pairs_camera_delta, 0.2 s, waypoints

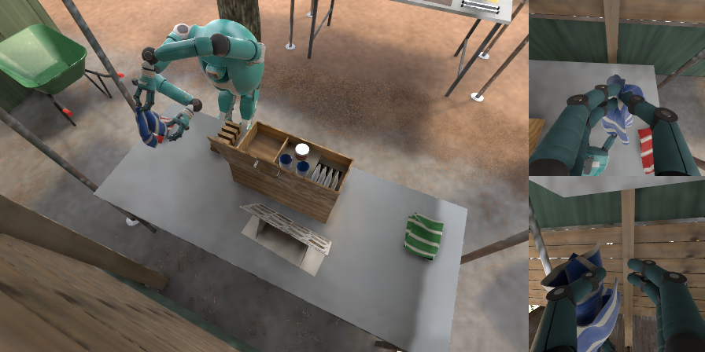R -510 -212 1449, -56 77 -32, 83 48 -30, 30, tips 0 -24 146, 12 23 147, -12 23 147. L -563 -312 1274, -29 90 32, -90 -37 24, 0, tips 0 13 145, 12 -2 146, -12 -3 146. Base. Camera 1382, -3 -49 -87

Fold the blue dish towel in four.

R: position x=-6 y=+0 z=-13 rotation rx=+0.4 ry=-0.4 rz=-1.1 grip=+1 thumb thumb_x=+0 thumb_y=+0 thumb_z=+0 index index_x=+0 index_y=+0 index_z=+0 middle middle_x=+0 middle_y=+1 middle_z=+0 | L: position x=+1 y=+0 z=+0 thumb thumb_x=+0 thumb_y=-16 thumb_z=-8 index index_x=+0 index_y=+11 index_z=-6 middle middle_x=+0 middle_y=+12 middle_z=-6 | base forward=+0 left=+0 turn_left=+0.0
